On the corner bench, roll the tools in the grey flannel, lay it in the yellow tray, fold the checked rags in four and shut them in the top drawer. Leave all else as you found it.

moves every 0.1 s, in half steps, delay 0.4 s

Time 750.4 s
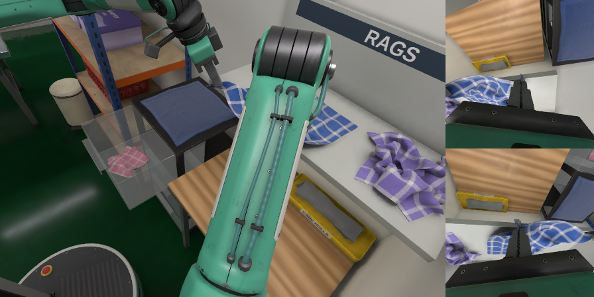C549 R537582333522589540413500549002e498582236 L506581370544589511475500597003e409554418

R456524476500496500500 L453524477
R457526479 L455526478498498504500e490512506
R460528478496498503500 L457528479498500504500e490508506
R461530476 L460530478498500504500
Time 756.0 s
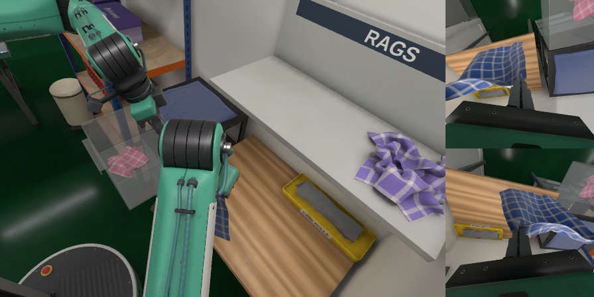C549 R506609314516594531411500546002e489602216 L474609353533594509473500596003e402568422

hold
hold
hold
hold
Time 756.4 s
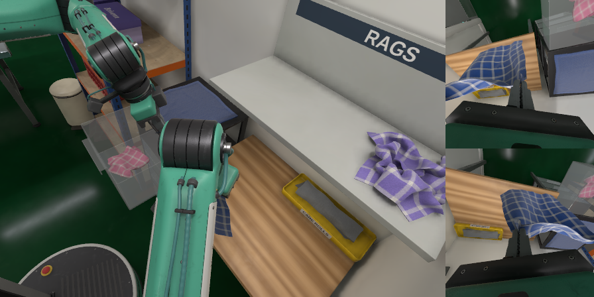C549 R506609314516594531411500546002e489602216 L474609353533594509473500596003e402568422

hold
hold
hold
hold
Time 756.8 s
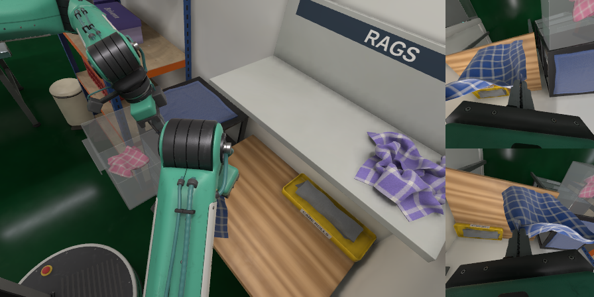C549 R506609314516594531411500546002e489602216 L474609353533594509473500596003e402568422

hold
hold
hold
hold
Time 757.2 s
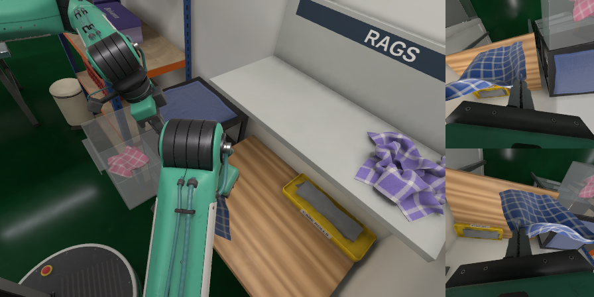C549 R506609314516594531411500546002e489602216 L474609353533594509473500596003e402568422

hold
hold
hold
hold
